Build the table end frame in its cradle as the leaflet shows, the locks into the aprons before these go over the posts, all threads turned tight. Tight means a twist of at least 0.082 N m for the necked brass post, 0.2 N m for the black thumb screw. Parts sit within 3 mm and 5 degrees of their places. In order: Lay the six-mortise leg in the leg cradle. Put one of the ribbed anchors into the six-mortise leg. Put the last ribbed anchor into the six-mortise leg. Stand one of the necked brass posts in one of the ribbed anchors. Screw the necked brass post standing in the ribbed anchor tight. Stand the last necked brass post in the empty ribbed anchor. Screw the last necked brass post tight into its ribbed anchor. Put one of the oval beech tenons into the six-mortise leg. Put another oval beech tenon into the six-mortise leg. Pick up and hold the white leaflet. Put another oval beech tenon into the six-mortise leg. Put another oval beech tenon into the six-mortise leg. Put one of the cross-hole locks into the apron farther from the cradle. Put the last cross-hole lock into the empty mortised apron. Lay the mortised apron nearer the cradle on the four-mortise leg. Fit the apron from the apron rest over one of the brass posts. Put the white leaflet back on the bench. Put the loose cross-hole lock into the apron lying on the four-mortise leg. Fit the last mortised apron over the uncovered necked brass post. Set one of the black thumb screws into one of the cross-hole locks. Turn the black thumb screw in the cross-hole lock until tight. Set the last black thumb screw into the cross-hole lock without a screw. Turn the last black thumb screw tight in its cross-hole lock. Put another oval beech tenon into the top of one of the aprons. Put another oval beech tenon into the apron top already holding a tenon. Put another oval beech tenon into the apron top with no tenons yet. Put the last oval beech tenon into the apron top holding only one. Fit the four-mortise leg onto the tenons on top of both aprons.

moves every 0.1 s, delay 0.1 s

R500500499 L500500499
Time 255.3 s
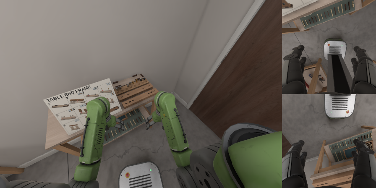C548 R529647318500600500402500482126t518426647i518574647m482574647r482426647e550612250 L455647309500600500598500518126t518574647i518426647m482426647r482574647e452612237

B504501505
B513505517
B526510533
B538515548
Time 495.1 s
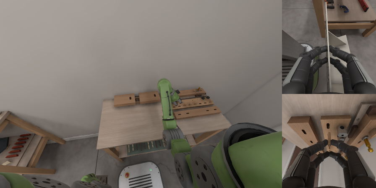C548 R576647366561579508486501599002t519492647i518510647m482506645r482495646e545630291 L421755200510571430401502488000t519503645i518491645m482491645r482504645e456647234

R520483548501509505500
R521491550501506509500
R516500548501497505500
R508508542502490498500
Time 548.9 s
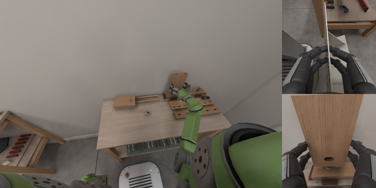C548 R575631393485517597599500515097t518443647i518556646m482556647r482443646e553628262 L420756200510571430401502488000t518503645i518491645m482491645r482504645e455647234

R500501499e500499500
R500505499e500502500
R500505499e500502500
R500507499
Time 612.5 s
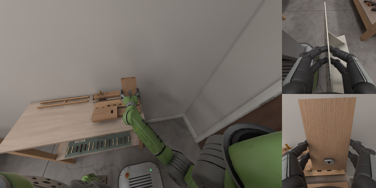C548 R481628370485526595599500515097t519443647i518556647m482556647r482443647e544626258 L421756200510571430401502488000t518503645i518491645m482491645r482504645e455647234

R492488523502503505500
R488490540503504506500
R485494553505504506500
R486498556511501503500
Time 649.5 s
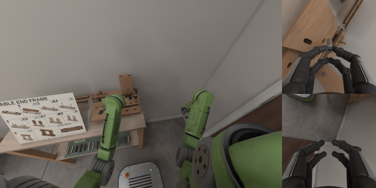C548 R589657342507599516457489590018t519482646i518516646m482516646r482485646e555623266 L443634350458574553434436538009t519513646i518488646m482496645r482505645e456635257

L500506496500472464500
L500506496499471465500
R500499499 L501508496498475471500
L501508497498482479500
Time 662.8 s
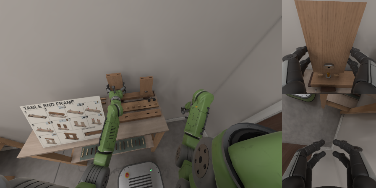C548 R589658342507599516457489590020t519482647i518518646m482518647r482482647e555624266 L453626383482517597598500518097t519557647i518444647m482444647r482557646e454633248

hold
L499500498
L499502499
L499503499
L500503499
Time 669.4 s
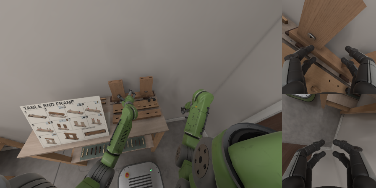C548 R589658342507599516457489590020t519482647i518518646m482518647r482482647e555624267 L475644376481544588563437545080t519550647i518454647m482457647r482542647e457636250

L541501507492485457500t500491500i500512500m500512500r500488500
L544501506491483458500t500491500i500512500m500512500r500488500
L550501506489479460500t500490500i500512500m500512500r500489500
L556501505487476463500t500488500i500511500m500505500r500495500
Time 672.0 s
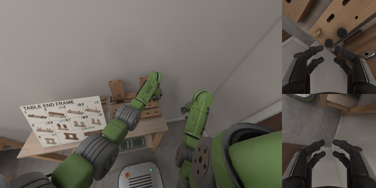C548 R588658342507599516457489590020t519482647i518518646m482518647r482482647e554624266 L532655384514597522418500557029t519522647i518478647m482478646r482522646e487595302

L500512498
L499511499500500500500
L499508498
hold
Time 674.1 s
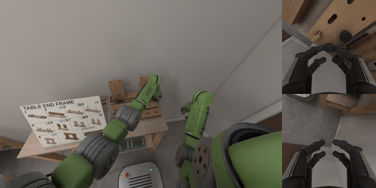C549 R588658342507599516457489590020t519482647i518518646m482518647r482482647e554624266 L533660383515597521417500556023t519519647i518480647m482486647r482516646e487596302

Lm500505500r500496500
Lm500505500r500496500
Lm500505500r500496500
Lm500505500r500496500
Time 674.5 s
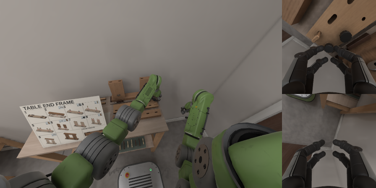C549 R588658342507599516457489590020t519482647i518518646m482518647r482482647e554624266 L533660383515597521417500556023t519519647i518479646m482491647r482512646e487596302

Li500499500m500504500r500496500
Lr500496500
Lr500495500
Lt500493498i500508498m500509496r500492497
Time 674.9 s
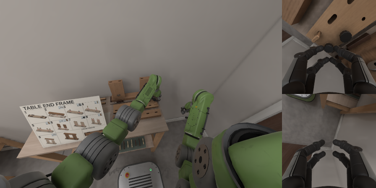C549 R588658342507599516457489590020t519482647i518518646m482518647r482482647e554624266 L533660383515597521417500556024t519519647i518479646m482494647r482508647e487596302

Lt500481492i500525490m500525485r500477487
Lt500472486i500538480m500537473r500465475
Lt500471483i500540476m500539469r500463471
L499496498t500471484m500539470r500463472
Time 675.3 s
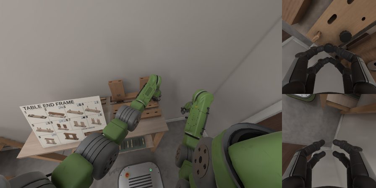C549 R588658342507599516457489590020t519482647i518518646m482518647r482482647e554624266 L533660383515597521417500556018t519516646i518481646m482496646r482506646e487596301

L499493498
L499489498i500540477
L499485498
L497477495501505498500
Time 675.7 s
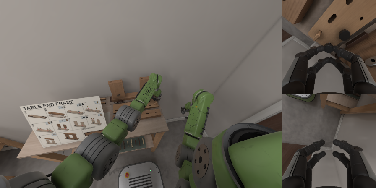C549 R588658342507599516457489590020t519482647i518518646m482518647r482482647e554624266 L533657383515597522417500556018t519515646i518481646m482496646r482506645e487596301

L495468490502514495500
L485470486507523495500
L473479486514528497500
L459493487522529502500
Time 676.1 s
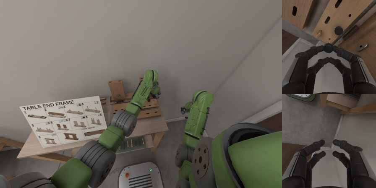C549 R588658342507599516457489590020t519482647i518518646m482518647r482482647e554624266 L529646380525594524432499573018t519515646i518481646m482496646r482506645e482601297

L447502491528526507500
L440507492532522513500
L437508491535518518500
L438505487536516523500
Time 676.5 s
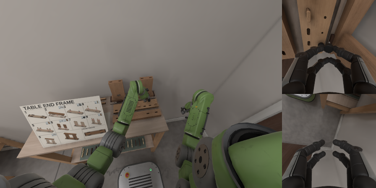C548 R589658342507599516457489590020t519482647i518518646m482518647r482482647e555624266 L508646377527582551463460584018t519515646i518481646m482496646r482506645e469621280

L440501482536515526500
L443497479534514529500
L447497478532512533500
L450499481529511536500
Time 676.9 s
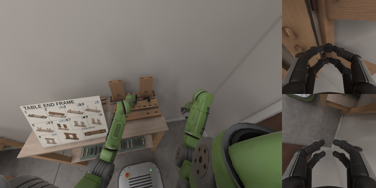C548 R589658342507599516457489590020t519482647i518518646m482518647r482482647e555624267 L484646371514558581503418558018t519515646i518481646m482496646r482506645e457636254

L453505484525509539500
L457512489521508541500
L462519493518507542500
L470521499514506536500
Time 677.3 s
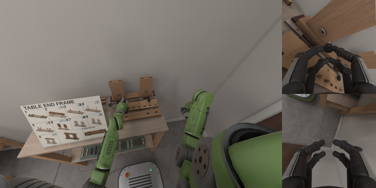C548 R589658342507599516457489590020t519482647i518518646m482518647r482482647e555624267 L466648366501533594556421527018t519515646i518481646m482496646r482506645e451640234

L479518505509504526500
L487511508505502516500
L494505504503501507500
L498501500
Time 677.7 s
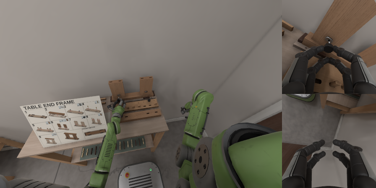C548 R589658342507599516457489590020t519482647i518518646m482518647r482482647e555624267 L458654368497522597580442516018t519515646i518481646m482496646r482506645e451642230

hold
hold
L500499502499499500500
L501499505498499500500
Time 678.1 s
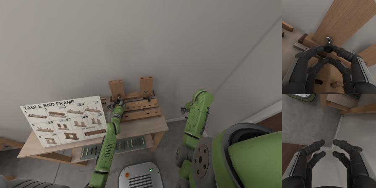C548 R589658342507599516457489590020t519482647i518518646m482518647r482482647e555624267 L458654368497521598580442515018t519515646i518481646m482496646r482506645e451642230

L501499506498499500500
L499499505
L499498505
L499499504
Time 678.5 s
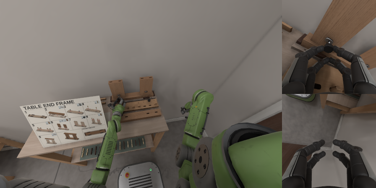C548 R589658342507599516457489590020t519482647i518518646m482518647r482482647e555624267 L458654371496524597580442517018t519515646i518481646m482496646r482506645e451642233

L498500505
L498500505
L499499504
hold
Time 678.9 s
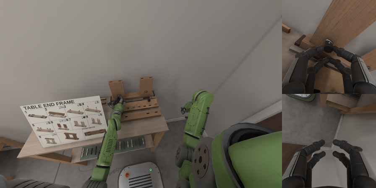C548 R589658342507599516457489590020t519482647i518518646m482518647r482482647e555624267 L458654373496524597580442517018t519515646i518481646m482496646r482506645e452642235

hold
hold
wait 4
L500499501
L500499504499500500500
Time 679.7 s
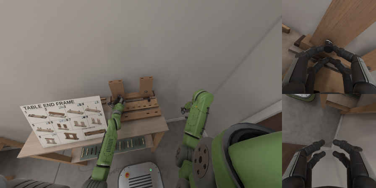C548 R589658342507599516457489590020t519482647i518518646m482518647r482482647e555624267 L457654373496524597580442517018t519515646i518481646m482496646r482506645e452642236

L499499505
L498499504499501503500
L497501501496501520500
L496502499493500539500
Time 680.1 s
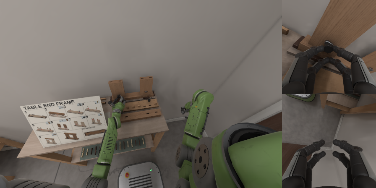C548 R589658342507599516457489590020t519482647i518518646m482518647r482482647e555624267 L457654375496525597582446518018t519515646i518481646m482496646r482506645e452642238

L495501498491500550500
L494501498490500553500
L494499498490500553500
L494498498491500553500
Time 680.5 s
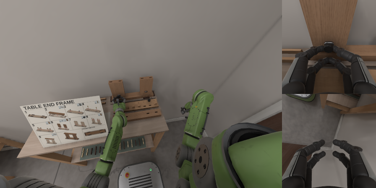C548 R589658342507599516457489590020t519482647i518518646m482518647r482482647e555624267 L454655375476529593597514521018t519515646i518481646m482496646r482506645e453641241

L494497499491500553500
L495497499491500552500
L495496498491500552500
L496495498490500552500t499472485i501540476
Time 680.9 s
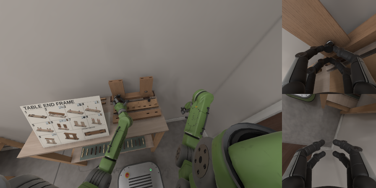C548 R589658342507599516457489590020t519482647i518518646m482518647r482482647e555624267 L451654374458516590560579514018t519515646i518481646m482496646r482506645e454640244

L497494499490500552500
L498494499491500549500
L499496499495500531500
L499498499498500512500
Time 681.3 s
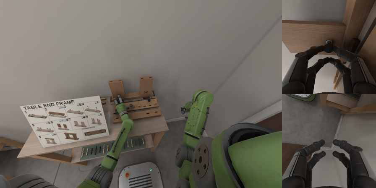C548 R589658342507599516457489590020t519482647i518518646m482518647r482482647e555624267 L450651374454496589494600501018t518515646i518482645m482496646r482506645e455640246

hold
hold
L499499498499501498500t500478489i500531484m500531479r500471481
L500499498498503496500t500492497i500512496m500512494r500489495
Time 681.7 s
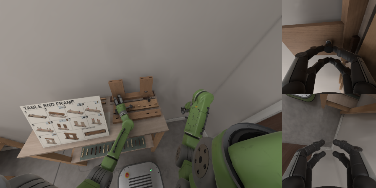C548 R589658342507599516457489590020t519482647i518518646m482518647r482482647e555624267 L450651374454495589490600500018t518515646i518482645m482496646r482506645e455640246

L500499498499503494500t500501500i500500501m500499500r500501500
L500499498500501489500t500501500i500499500
L500501499501499474500t500501499i500498500m500498500r500501500
L500503499501498459500t500501499i500498499r500501499
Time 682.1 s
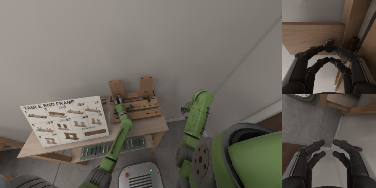C548 R589658342507599516457489590020t519482647i518518646m482518647r482482647e555624267 L450651374457502590503600499023t518519647i518480646m482494647r482508646e455640244

L502503499503498450500t500504499i500494500m500494500r500506500
L503503499505497449500t500507500i500492501m500486500r500513500
L503503499507496449500t500505500i500494501m500485500r500513501
L503503500508496450500t500501501i500498501
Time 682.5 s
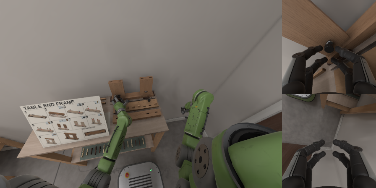C548 R589658342507599516457489590020t519482647i518518646m482518647r482482647e555624267 L451654374463525589566575507034t518524646i518474646m482486646r482516646e454638244

L504502500509496450500t500498500i500502500
L505502500509496450500i500503500
L505501500510496450500i500504500r500501500
L505499500512497451500
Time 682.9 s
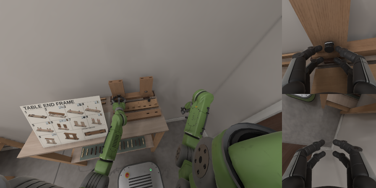C548 R589658342507599516457489590020t519482647i518518646m482518647r482482647e555624267 L454655374479534592598511518032t518523646i518475646m482478646r482522647e453638241

L505499500514498451500
L505500500515499454500
L502499500510499470500
hold
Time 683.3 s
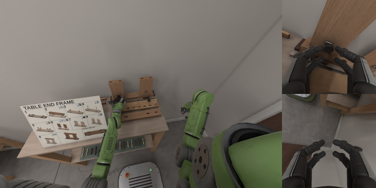C548 R589658342507599516457489590020t519482647i518518646m482518647r482482647e555624267 L457655375496523597582446516030t518523646i518477646m482478646r482522647e452640238

hold
hold
Lt500496500i500505500m500505500r500495500
L501500498
Lt500496500i500505500r500495500
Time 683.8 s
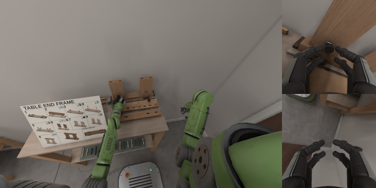C548 R589658342507599516457489590020t519482647i518518646m482518647r482482647e555624267 L457654375497522598580442516028t518522646i518478647m482478646r482522647e452641237

Lt500496500i500502500m500505500r500495500
Lt501500500m500501500r500499500
Lt500489496i500518493m500516494r500484494
Lt500479490i500533483m500529484r500470484
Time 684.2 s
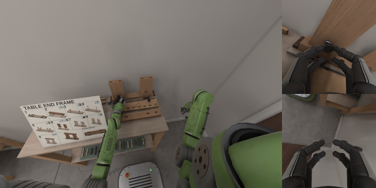C548 R589658342507599516457489590020t519482647i518518646m482518647r482482647e555624267 L457654375497522598580442516023t518519647i518480647m482484646r482516647e452641237

Lt500471485i500541474m500537476r500463476
L499499499499500511500t500473485i500539476m500526482r500474482
L497500499495501531500t500472486i500539477m500526484r500474483
L495501498492502546500r500475484
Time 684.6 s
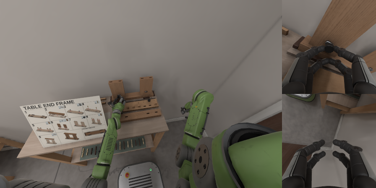C548 R589658342507599516457489590020t519482647i518518646m482518647r482482647e555624267 L457655375496522597583447516018t518517645i518483646m482495641r482505641e452641237

L494500498490501551500i500540477r500474484
L494499498490500552500t500473487
L494498498491500553500e503501509
L494497498491500553500t500474487i500538478m500525484r500475484e504502508
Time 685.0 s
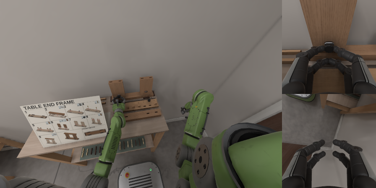C548 R589658342507599516457489590020t519482647i518518646m482518647r482482647e555624267 L454655375479527594597514517018t518517645i518483646m482495642r482505642e453640240

L495495498491500552500i500538479m500524485r500476485e504501508
L496495499490500552500t500476488i500537480m500523486r500477486e504500508
L496494499491500552500i500536481m500522487
L497494499491500553500t500476489r500478487
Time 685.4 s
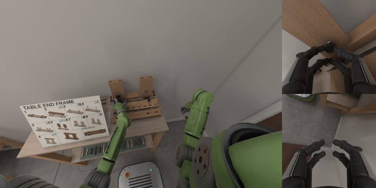C548 R589657342507599516457489590020t519482647i518518646m482518647r482482647e555624267 L451653374462518591561578510018t519517645i518483646m482495642r482505642e454639243

L499494499491500553500
L500495499492500541500
L500497499496500521500t500477489i501535481
Li501534482m500521488r500479488
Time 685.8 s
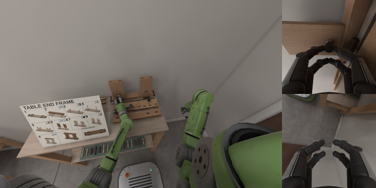C548 R589657342507599516457489590020t519482647i518518646m482518647r482482647e555624267 L450650374456500590496600498018t519517646i518483646m482495642r482505642e455640245

Lt499477489m500520488r500480488
Lt499478490i501533483m500520489
L500500499500500499500t500488496i500518493m500511495r500489495
L500500499500500497500t501500500i500501500m500501500r500499500
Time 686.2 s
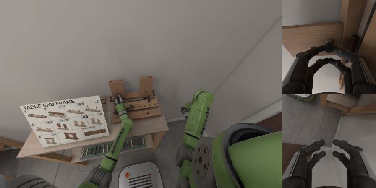C548 R589657342507599516457489590020t519482647i518518646m482518647r482482647e555624267 L450650374456499590491599497018t518517646i518483646m482495642r482505642e455640245

L500500499501500495500t501501500i500499500m500499500r500501500
L500500499501500493500t500501500i500499500m500499500r500501500
L500500499501500483500t500501499i500499499m500499499r500501499
L500502499501499466500t500502500i500498500m500498500r500502500
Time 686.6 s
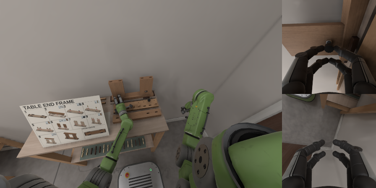C548 R589657342507599516457489590020t519482647i518518646m482518647r482482647e555624267 L451650374456500590497600498023t519520646i518480646m482493643r482507643e455640245

L500503499502498454500t500503500i500497500m500497500r500503500
L502503499504497449500t500502500
L503504499506497449500t500501500i500499500m500491502r500509502
L503503499507496449500m500490503r500511503
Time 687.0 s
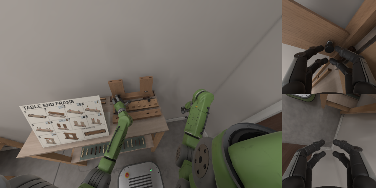C548 R589657342507599516457489590020t519482647i518518646m482518647r482482647e555624267 L451652374460522589552585502028t519522646i518478646m482490643r482510643e454638244

L504503499508496450500m500490503r500510503
L504502500509496450500m500493502r500507502
L505502500510496450500i500499500
L505500500511496450500
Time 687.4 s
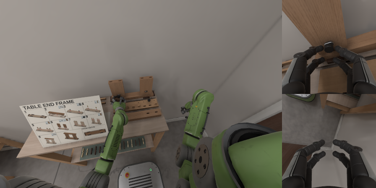C548 R589657342507599516457489590020t519482647i518518646m482518647r482482647e555624267 L453654374476534591595529514029t519522646i518478646m482480646r482520646e453638242

L505500500513497451500
L505500500515498451500r500501500
L503500500513499462500
L501499499507500480500m500499500
